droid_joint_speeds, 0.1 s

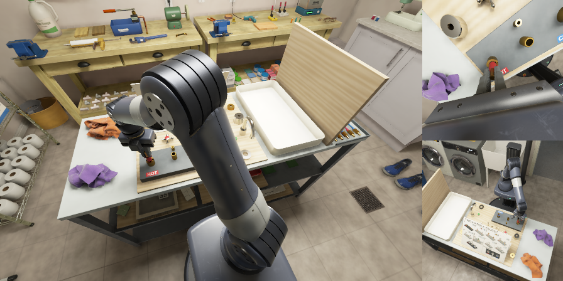R joints -34 36 83 0 62 54, 450 262 120, 0 -1 -100, -34 -94 1, 11. Torso joints 523. Base. Head -17 52. Camera 13 132 682, 59 -18 -79, -30 -96 0

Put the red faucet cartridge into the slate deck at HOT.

[0.00, 0.04, 0.03, 0.00, -0.07, 0.00, 0.93, 0.000, 0.000, 0.000, 0.00, 0.00, 0.00]
